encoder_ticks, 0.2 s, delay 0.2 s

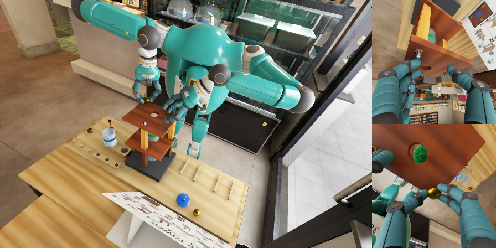R joints 110 67 -79 122 106 -87 138, 377 -150 334, 2 -4 -100, 50 -87 4, 16, tips 0 -18 144, 12 15 146, -12 15 146. L joints 88 53 -60 118 -97 58 104, 434 -38 334, 21 -62 -76, 95 31 0, 51, tips 0 34 145, 12 -33 147, -12 -33 147. Torso joints 468. Base. Camera 923 95 751, -74 -9 -67, -25 96 15
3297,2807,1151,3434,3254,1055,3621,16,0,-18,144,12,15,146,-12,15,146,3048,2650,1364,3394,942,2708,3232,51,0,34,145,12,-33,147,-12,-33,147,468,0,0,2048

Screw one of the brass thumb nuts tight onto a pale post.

3308,2803,1135,3424,3267,1056,3852,1,0,-8,141,12,7,143,-12,7,143,3047,2649,1361,3396,937,2709,3235,53,0,34,145,12,-37,147,-12,-34,147,467,0,0,2048
